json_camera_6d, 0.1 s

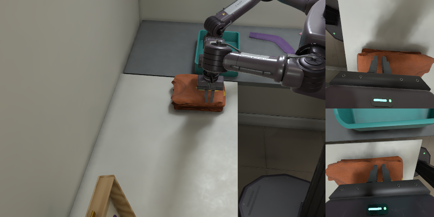R 221 -146 1949, 0 75 66, 100 7 -7, 13. L 208 -40 1828, 2 75 66, -100 -5 8, 13. Base. Camera 1245, -1 -75 -66
{"right": {"position": [0.221, -0.146, 1.949], "rotation": [0.100, -0.658, 0.747, 0.995, 0.068, -0.073], "gripper": 0.013}, "left": {"position": [0.208, -0.040, 1.828], "rotation": [-0.096, 0.661, -0.744, -0.995, -0.052, 0.082], "gripper": 0.013}, "base": [0.000, 0.000, 0.000]}

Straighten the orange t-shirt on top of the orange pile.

{"right": {"position": [0.222, -0.145, 1.951], "rotation": [0.099, -0.658, 0.747, 0.995, 0.068, -0.072], "gripper": 0.013}, "left": {"position": [0.209, -0.038, 1.830], "rotation": [-0.096, 0.662, -0.744, -0.995, -0.053, 0.081], "gripper": 0.013}, "base": [0.000, 0.000, 0.000]}
